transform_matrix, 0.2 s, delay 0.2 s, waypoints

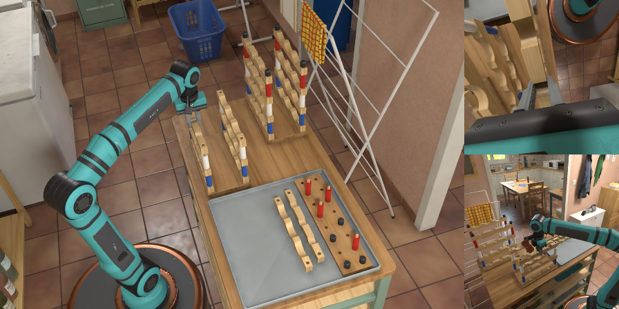R 309 365 1089, 0 0 -100, -95 -33 0, 24. Base. Camera 610 -987 2300, -9 70 -71, 100 4 -8
matrix: 0.326 -0.945 0.004 0.309 -0.945 -0.326 -0.001 0.365 0.002 -0.003 -1.000 1.089; gripper: 0.024
base: 0.000 0.000 0.000

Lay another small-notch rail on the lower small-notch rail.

matrix: 0.318 -0.948 0.001 0.309 -0.948 -0.318 0.000 0.365 0.000 -0.001 -1.000 1.076; gripper: 0.000
base: 0.000 0.001 0.000
